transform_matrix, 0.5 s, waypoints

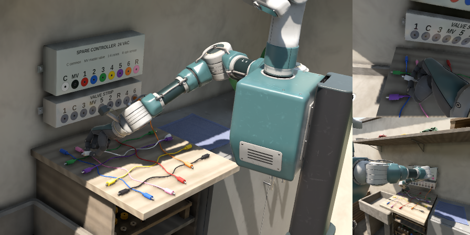R 637 -96 27, 24 40 -88, 85 -52 0, 1, tips 17 36 106, 18 58 107, 7 45 63, -10 42 57, -22 42 51. Base. Camera -290 1286 864, 39 -84 -38, -89 -45 9
matrix: 0.465 0.851 0.243 0.637 0.752 -0.525 0.398 -0.096 0.466 -0.003 -0.885 0.027; gripper: 0.001; thumb: 0.017 0.036 0.106; index: 0.018 0.058 0.107; middle: 0.007 0.045 0.063; ring: -0.010 0.042 0.057; little: -0.022 0.042 0.051
base: 0.000 0.000 0.000

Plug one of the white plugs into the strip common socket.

matrix: 0.850 0.275 0.448 0.674 0.248 -0.961 0.119 -0.135 0.464 0.010 -0.886 0.078; gripper: 0.000; thumb: 0.020 0.053 0.097; index: 0.022 0.043 0.098; middle: 0.007 0.045 0.062; ring: -0.010 0.043 0.055
